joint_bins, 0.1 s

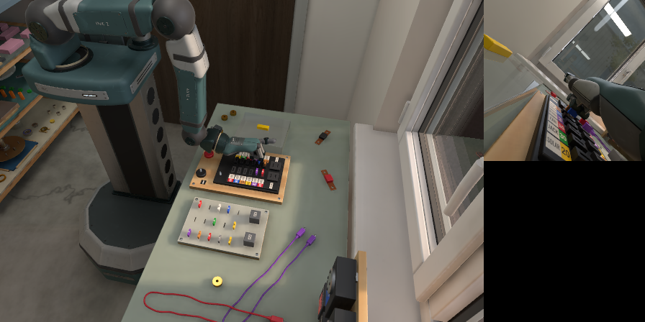R joints -87 76 109 -80 0, 70 565 729, 3 62 -78, 3 78 62, 0, tips 54 100 78, 23 47 56, 5 46 54. Torso joints 646. Base. Camera 806 651 1533, -67 -14 -73, -21 98 -1

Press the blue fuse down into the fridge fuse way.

128 130 126 128 128 0 128 128 128 128 128 128 128 128 128 128 128 128 128
